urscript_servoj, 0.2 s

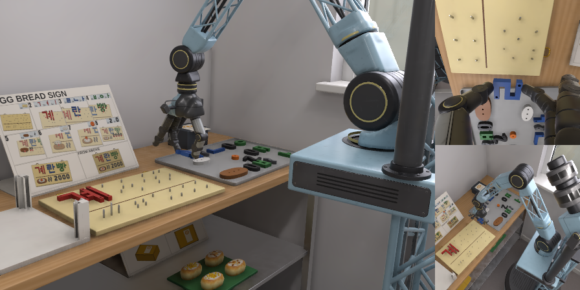R joints 9 30 12 116 -11 35 18, 640 2 98, 0 0 -100, 99 -15 0, 56, tips 0 -41 176, 30 112 167, 0 39 178, -30 108 169. Torso joints 531. Camera -266 1140 490, 55 -80 -25, -82 -58 3
servoj([0.1650, 0.5300, 0.2064, 2.0247, -0.1875, 0.6067, 0.3204])
rq_move(161)
set_thumb([0.000, -0.041, 0.176])
set_index([0.030, 0.112, 0.167])
set_middle([0.000, 0.039, 0.178])
set_ring([-0.030, 0.108, 0.169])
set_torso([0.531])

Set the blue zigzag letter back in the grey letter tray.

servoj([0.1798, 0.5298, 0.2176, 2.0273, -0.1971, 0.6060, 0.2798])
rq_move(185)
set_thumb([0.000, -0.038, 0.175])
set_index([0.030, 0.116, 0.165])
set_middle([0.000, 0.034, 0.177])
